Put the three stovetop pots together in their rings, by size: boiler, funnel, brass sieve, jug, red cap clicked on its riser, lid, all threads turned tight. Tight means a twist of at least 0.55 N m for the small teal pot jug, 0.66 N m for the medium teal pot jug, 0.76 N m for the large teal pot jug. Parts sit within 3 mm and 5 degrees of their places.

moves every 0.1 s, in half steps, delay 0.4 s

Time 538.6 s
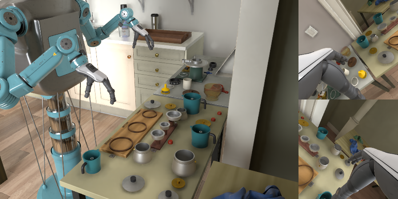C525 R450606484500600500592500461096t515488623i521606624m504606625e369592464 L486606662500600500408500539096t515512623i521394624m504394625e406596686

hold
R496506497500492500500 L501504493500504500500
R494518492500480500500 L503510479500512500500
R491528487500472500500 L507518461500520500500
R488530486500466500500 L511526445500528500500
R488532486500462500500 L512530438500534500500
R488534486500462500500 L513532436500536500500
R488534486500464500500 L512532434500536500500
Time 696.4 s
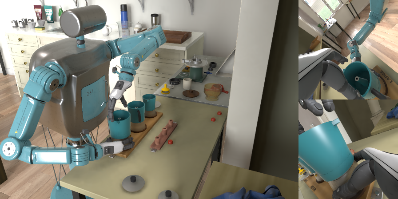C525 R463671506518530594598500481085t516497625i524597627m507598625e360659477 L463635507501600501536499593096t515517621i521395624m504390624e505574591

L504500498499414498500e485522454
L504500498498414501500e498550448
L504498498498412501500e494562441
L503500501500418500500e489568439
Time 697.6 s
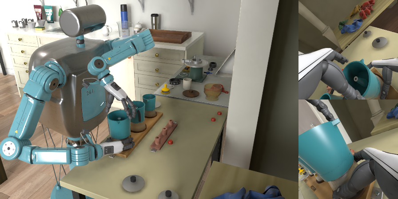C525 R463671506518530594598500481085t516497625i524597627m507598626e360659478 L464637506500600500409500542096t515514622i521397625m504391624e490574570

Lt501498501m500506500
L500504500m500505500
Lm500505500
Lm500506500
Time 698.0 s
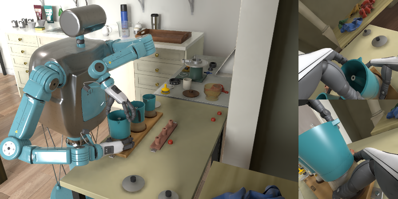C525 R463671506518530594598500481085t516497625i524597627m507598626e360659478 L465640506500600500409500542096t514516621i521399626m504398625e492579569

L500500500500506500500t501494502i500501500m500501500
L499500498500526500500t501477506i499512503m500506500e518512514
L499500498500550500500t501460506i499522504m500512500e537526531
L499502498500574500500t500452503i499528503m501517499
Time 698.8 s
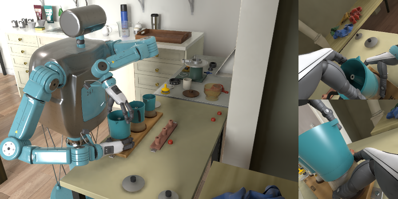C525 R463671506518530594598500481085t516497625i524597627m507598626e360659477 L464640506499600501423499564096t516513623i521400626m503403625e496582572

L496504502498598501500
L499504503498594501500
L499504503498590501500
L499504503500590500500
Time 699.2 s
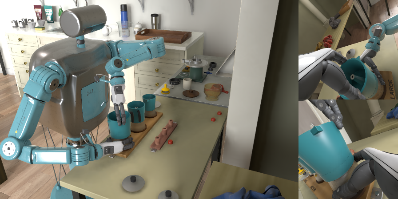C525 R463671506518530594598500481085t516497625i524597627m507598626e360659477 L463641506500600501482499598095t516513623i521402626m503403625e505586585

L499504503500592500500
L500504504499596503500e482538462
L500504504499598503500
L500504504501600502500e462496438
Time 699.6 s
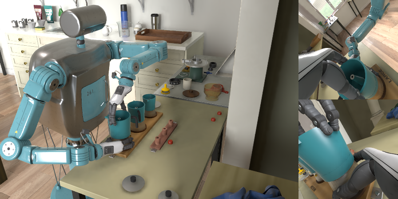C525 R463671506518530594598500481085t516497625i524597627m507598626e360659477 L463641507500600501547499588095t515512623i521402626m503403625e509592591

L502504504501596502500t499464504i499520502m502515499e454484431
L502504504499582503500t500486503i500508501m501506500
L502502504499564503500t501500500i500499500m500499500
L501502502501538502500t501501499
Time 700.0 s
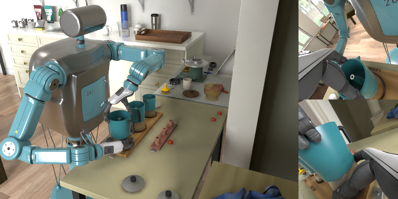C525 R463671506518530594598500481085t516497625i524597627m507598626e360659477 L463641508500600501592499538095t514512623i521402626m503403625e506599583

L501498502t501501499i500498500m500498500
L501478502t500502499m500498500e497474499
L500460500t500505497i500496498m500494500e498456505
L499466498500488500500i500493497m501487498e506466513
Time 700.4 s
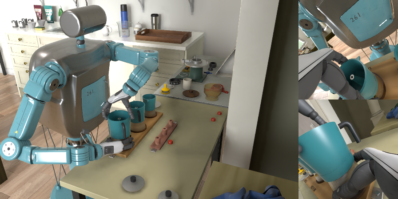C525 R463671506518530594598500481085t516497625i524597627m507598626e360659477 L463641508500600500599500485096t514514622i521399626m503402625e497598571

L499486498500474500500t501502499m501489498e517484523
L499498498500456500500t500498501i500493497m501494498
L499500498500446500500i500494497
L499500498500450500500t500498501m500501500
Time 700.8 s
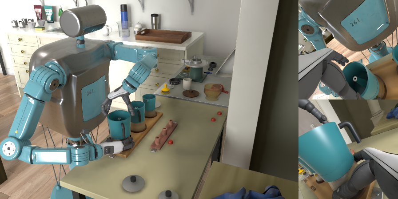C525 R463671506518530594598500481085t516497625i524597627m507598626e360659478 L463636508500600501599500484096t515517620i521398625m503397625e495593569

L499502498498460501500t501498501i500497499m500503501
L499516498498478501500
L500530500500492500500i500503501
L500532500t500496502i500505501m500505501e502512499
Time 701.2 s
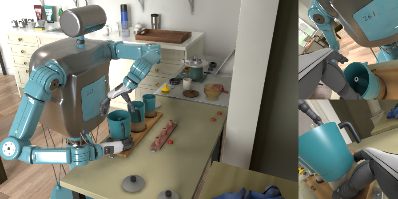C525 R463671506518530594598500481085t516497625i524597627m507598626e360659478 L463635508500600501599500516096t515517620i521395624m504389623e500591576

L500524500e500506500
Li500503501m500504501
L500504500t500501499i500506500m500505500
Lm500506500
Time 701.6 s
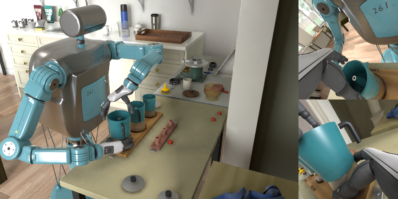C525 R463671506518530594598500481085t516497625i524597627m507598626e360659477 L462639508500600501595500530096t516515621i521395624m504392624e503592580

Li501500500m500506500
Li500497500m500506500
Lt500501499m500506500
L502500499500502500500t500495501i499507501m500503500
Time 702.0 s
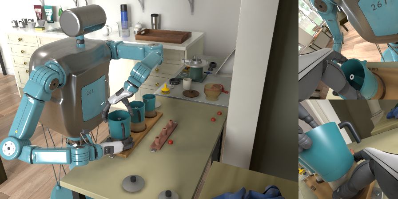C525 R463671506518530594598500481085t516497625i524597627m507598626e360659478 L462641508500600500595500530096t516514622i521401625m504398625e504592580

L503500501500512500500t500478504i499518502m500508500
L501500502500526500500t500462504i499528501m500514500
L501500502500544500500t500459503i500529501m501516500
L501500502500554500500t500459502i500529500m501517500
L501502502500550500500m501517499
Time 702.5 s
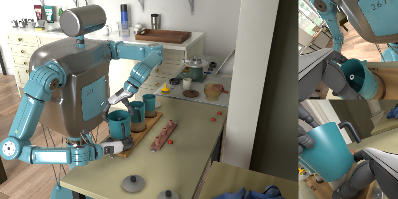C525 R463671506518530594598500481085t516497625i524597627m507598626e360659478 L462641508500600500596500529096t516514621i521400625m504403625e503593580

L501502502501540502500t500467503i499523501m500513500e473498466
L501500502501524502500t500488502i499509501m500505500
Lt500500499i500499500m500499500
Lt500501499i500499500m500499500
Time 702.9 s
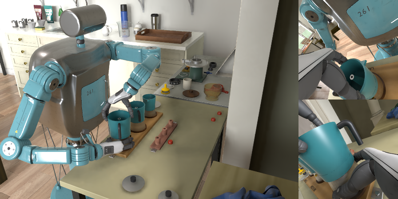C525 R463671506518530594598500481085t516497625i524597627m507598626e360659478 L463641508500600500600500502092t516511623i521404626m504403625e499595574

L500498500t500502499i500499501m500499500
L500478500t500503499i500499501m500498500
L500458500500498500500t500505497i500496499m500494500
L499464498500480500500t499507496i500491496m501488498
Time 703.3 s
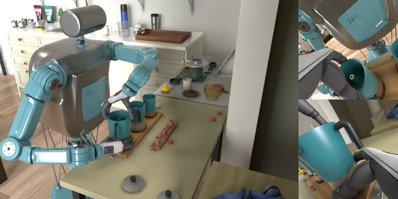C525 R463671506518530594598500481085t516497625i524597627m507598626e360659477 L463641508501600500598499483094t516511623i521402625m504402625e496594569

L499486498500458500500t499505498m501490498
L501500497500434500500t499501500e541488554
L501500497500414500500t500498501m500499499
L498498496500406500500t500497502e540462572
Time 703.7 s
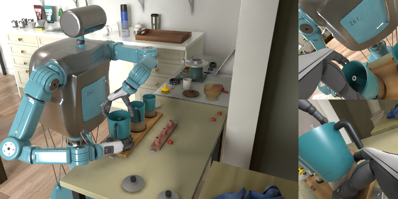C525 R463671506518530594598500481085t516497625i524597627m507598626e360659477 L463637508500600500599500483096t516515621i521399626m503399625e495593570

L498500496500404500500t500497502
L500500496498406501500
Re501500502 L501500497498408501500e487402539
L501500497499416503500
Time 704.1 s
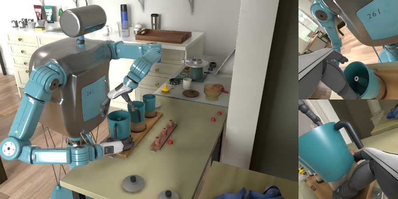C525 R463671506518530594598500481085t516497625i524597627m507598626e360659478 L463635508501600501596499528096t515519619i521394624m504389623e503589580

L501498497499424503500
L501500497501428502500e420384489
L501500497500430500500e420408480
L501500497500430500500e456462481
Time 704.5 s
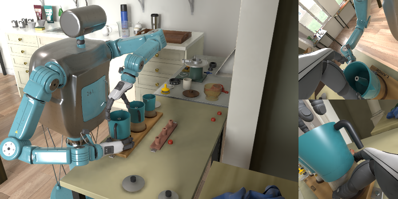C525 R463671506518530594598500481085t516497625i524596627m507598626e360659477 L463635507501600501556499583096t515516621i521394624m504390623e505574590

L504500498500426500500e492508479
L504500498500416500500e512538468
L503498496498408501500e514556454
L504500498498404501500e507570439
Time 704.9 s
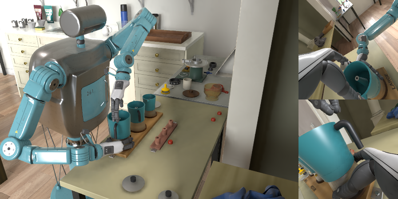C525 R463671506518530594598500481085t516497625i524596627m507598626e360659478 L463635507500600501506499600096t515516621i521394624m504390623e491552589

L504500500500408500500e501578436
L503500501500424500500e493570443
L501506502502446499500t500498501i500498499m500502501e493558457
L501522502502472499500e500556471
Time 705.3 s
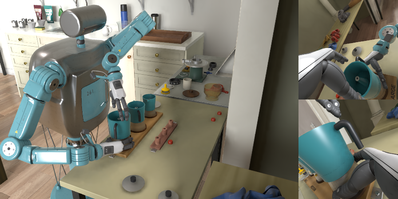C525 R463671506518530594598500481085t516497625i524596627m507598626e360659478 L464635506500600501449499586096t515516621i521394624m504390623e491558582

L500534500t500496502i500505501m500503502e506548484
L500532500t500495502i500505501m500504502e507538492
L500520500t500498501i500503500m500504501e508526498
Lt500499500i500496499m500505500e504516498
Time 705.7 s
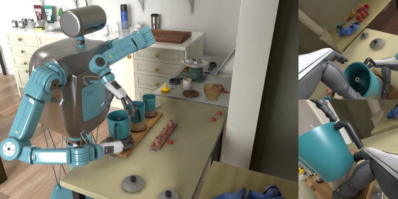C525 R463671506518530594598500482085t516497625i524596627m507598626e360659477 L464635507500600500411500546096t515516621i521394624m504390623e491572571

Lm500505500
Lm500505500
Lm500506500
Lm500505500
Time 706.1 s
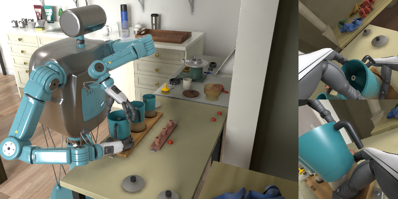C525 R463671506518530594598500481085t516497625i524596627m507598626e360659478 L464640506500600500409500542096t515516622i521400626m504394625e492580569

Lm500505500
L502502499500506500500m500505500
L500502500500526500500t500483506i500506502
L500502500500550500500t500466507i500517504m500508500e535520532
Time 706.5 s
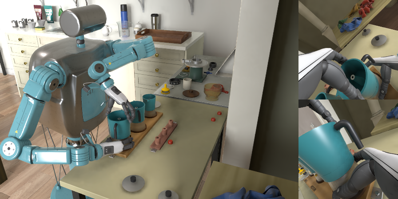C525 R463671506518530594598500481085t516497625i524596627m507598626e360659478 L464641507500600500409500543096t515517621i521396625m504401625e492581569

L498502501500572500500t499451505i499527504m500514500
L500504500500588500500t499451503i499528503m501517499
L498504501500596500500m501518499
L498504501498598501500
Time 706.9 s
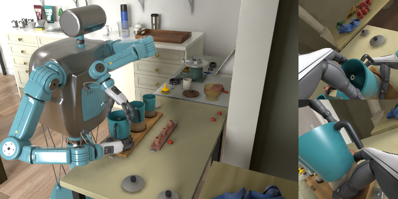C525 R463671506518530594598500481085t516497625i524596627m507598626e360659478 L464641506500600501413499549096t516517621i521397625m504404625e493581570

L498504501498598501500t498453502
L498504501498598501500
L496504502498598501500t494454502
L495504503498594501500t489454502m503518499
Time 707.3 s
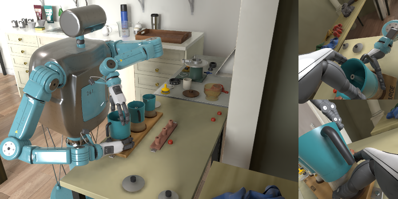C525 R463671506518530594598500481085t516497625i524597627m507598626e360659478 L463641507500600501455499589095t517512623i521401626m503403625e503585581

Rt497540499i500483502 L497504504496582502500t483455501i503526503
L496504502496564502500t481455501m505518499
L498504501498540501500t479454501
Lt478455501
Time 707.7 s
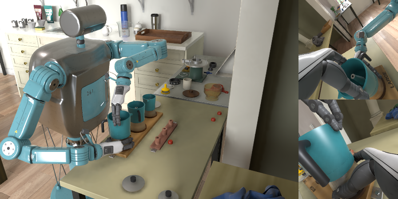C525 R463671506520530593598499479085t517497625i523597627m506598626e359659478 L463641507500600502521498598093t526510624i518401626m501404625e509590590

Rt494540499i500484502 Lt476455500i503526503
hold
Rt495528501i500489502m500483500 L498504501498508501500t475454500m505518499
Rt498508501i500496501m500495501 L498504501498504501500e501496502
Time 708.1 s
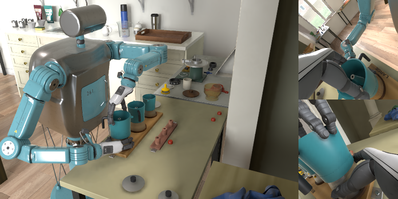C525 R463670506521530593598499478084t519497625i524595627m506597625e359659479 L463641507500600501558499582093t526510624i519401626m501404625e509596590

Rt500499500i499500500m500501500 L499504498498498501500t477454500i502525503
Rt500499500i499500500 L503504496500492500500
Rt499499500i499500500m500501500 L504504498500490500500t495468503i499516502m501515499
Rt500498499i500499500 L504506498500494500500t507492503i498504501m499505500
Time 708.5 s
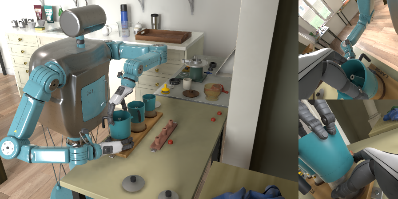C525 R463670506522530593597499477085t519497625i524596627m506597625e358659479 L463641507500600501557499582094t521511624i520401626m502403625e509596590

R499502503t499495499i500501500m500505501 Lt511502501i498499499m498500500
Rt498494498i500503499m500506500 L505504497t509502500i498498499m498500500
Rt497495499i500505499 Lt504502499i498500500m498499500
Ri499503499m500502499 Lt501502499i498499500m499498500
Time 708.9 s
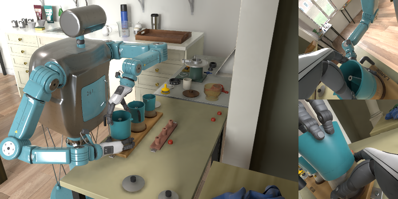C525 R463671506519530593598499480091t519495625i524600626m506601625e360659478 L462641507500600500551500586093t499510621i525403627m507401626e509593591

Ri499503499 Lt502505498i498494497m499493500
Rt499500500m500499500 Lt503504498i497492496m500491498
Ri500499500 Lt504501500i497491495m499492498
Ri500499500 Lt503498501i497491494
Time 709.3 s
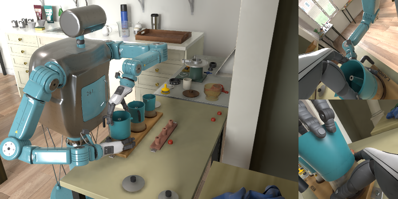C525 R463671506518530594598500481096t517489623i524604625m506607626e360659478 L462641507499600499551501586096t510514621i525400626m505400626e509594591

Li498492494
Lt501499501i499497497
Li501500501
Li501503503
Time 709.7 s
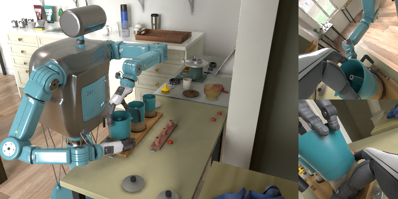C525 R463671506518530594598500481096t516488623i524606624m506606625e360659478 L463641507500600500551500586096t513518620i522394624m505392624e509594591

hold
R498500496 L500498500
R497496484 L500488500
R494490469 L500476500
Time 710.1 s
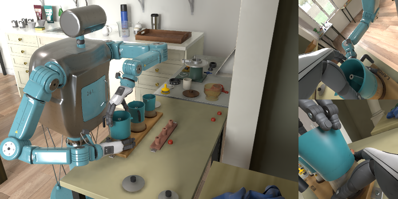C525 R463671506518530594598500481096t515488623i524606624m506606625e360659478 L463641507500600500551500586096t515516621i520388620m504390624e509594591

R491482453 L500462500
R489476443 L500456500
R491462443 L500462500
R491448449 L500472500
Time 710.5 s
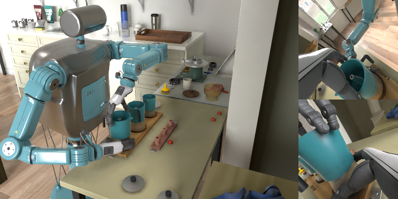C525 R463670505518530594598500482096t515488623i524606624m506606625e360659477 L463640507500600500551500586096t515516621i521391622m504390624e509593591

R490434456 L500486500
R492428464
R495442476 L500500500
R499460485
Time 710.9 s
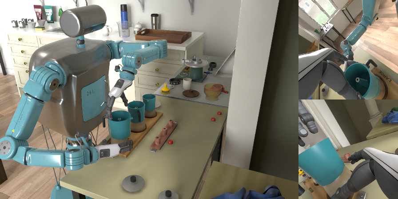C525 R461665494518530594598500481096t515488623i524606624m506606625e359655472 L463632507500600500551500586096t515516621i521391622m504390624e509589591

R499480494
hold
hold
hold
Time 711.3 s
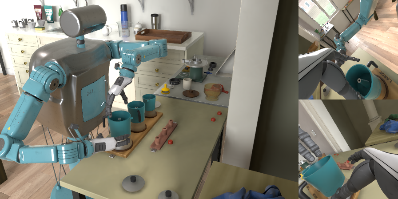C525 R459651486518531594598500481096t515488623i524606624m506606625e359650466 L463630507500600500551500586096t515516621i521391622m504390624e509589591

hold
hold
Lm500502500
Lt500499500i498501500m500520500
Lt500498501i496502501m500549486
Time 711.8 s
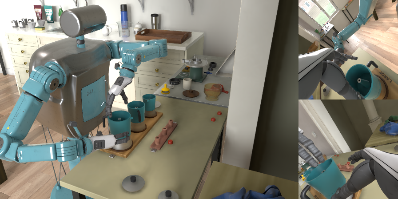C525 R459649485518530594598500481096t515488623i524606624m506606625e359649465 L463630507500600500551500586096t515516621i521391622m504390624e509589591

Lt500497501i495503501m502560462
Lm502544457
Lt500498501m502519468
hold
Lm500502493
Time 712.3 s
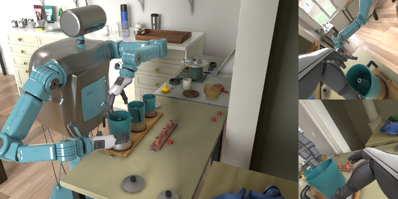C525 R459649485518530594598500481096t515488623i524606624m506606625e359649465 L463630507500600500551500586091t515515622i518391623m504425618e509589591

Lm500500495
hold
Rm500498500
Ri497500500m499480497
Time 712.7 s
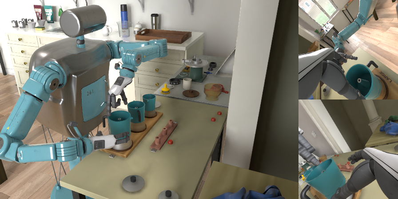C525 R459649485518530594598500481096t515488623i524606624m506606625e359649465 L463630507500600500551500586072t515513623i516394623m506456579e509589591

Ri494500500m498452483
Ri493500500m499443459
Ri495500500m501459454
Ri497499500m502483466
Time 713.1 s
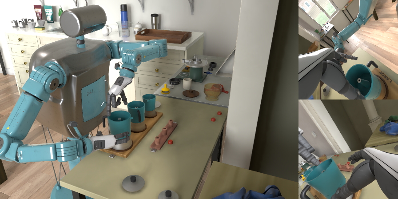C525 R459649485518530594598500481096t515488623i524606624m506605625e359649465 L463630507500600500551500586072t515512623i516394623m506456575e509589591

hold
Rm500500495
hold
hold
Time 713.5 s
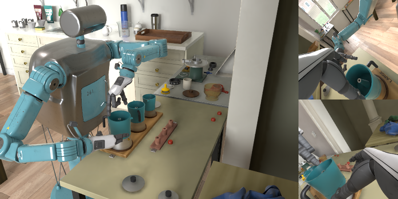C525 R459649485518530594598500481072t515488623i516606624m506545583e359649465 L463630507500600500551500586072t515512623i516394623m506456575e509589591

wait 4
R502484499494496501500t500504501i500494501 L506488504500496500500t500491502i499511502
R505464502490490502500t500509501i500489501 L519476511500492500500t500485502i499516502
R514442507481484502500t500511501i500488500 L540476523500484500500t500484501i500517501
R526428512475480503500t500513500 L561486535500476500500t500489500i500512500e517484554
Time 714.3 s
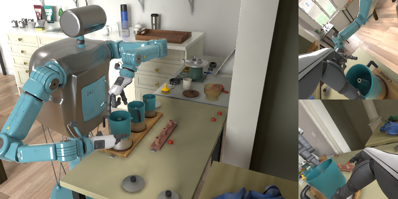C525 R459649485518530594598500481071t515488623i515603624m506544574e359649465 L463630507500600500551500586072t515512623i516394623m506456575e509589591

R540432519472476502500t500512500i500493499 L579496545500472500500t500491499i500512500e519490568
R549444524471476500500t500512500i500489500 L587502550500470500500t500489500i500513500e518498576
R559458527471478498500t500513500i500487500 L591508552500470500500t500488500i500512500e515502579
R571470533472478498500t500511500i500488500 L593512551502472499500t500488500i500505500
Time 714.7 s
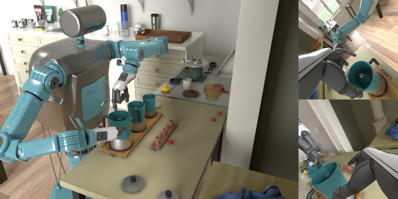C525 R461640486509540591600500490054t516498624i515591626m506544574e363644458 L468626511500600500543500590049t515497625i515411625m506456574e510587595

R583480540471476496500t500510500i500495500 L593512551502472499500t500499500i500503500
R592486545471476494500t500502500i500496500 L593512551500472500500t501487498i502516497m500500498
R594490549471476494500t500502500 L592510554500472500500t500499500i500502500m501500500
R594494549472476491500t500498500i500499500 L592510554500472500500t500492499i500507499
